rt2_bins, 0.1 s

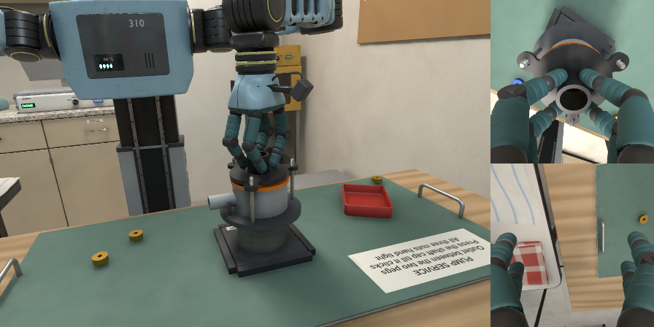R 471 -234 243, 0 0 -100, 0 100 0, 112, tips 19 -66 131, 19 66 131, -19 66 131, -19 -66 131. L 500 242 162, 0 0 -100, 60 -80 0, 11, tips 19 15 130, 19 -13 131, -19 -13 131, -19 16 131. Base. Camera 966 146 322, -93 15 -33, 17 98 -4

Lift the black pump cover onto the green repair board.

0 128 128 128 128 128 128 0 128 128 128 128 128 128 128 128 128 128 128 128 128 128 132 128 128 128 255 128 128 128 128 128 128 128 128 128 128 128 128 128 128 128
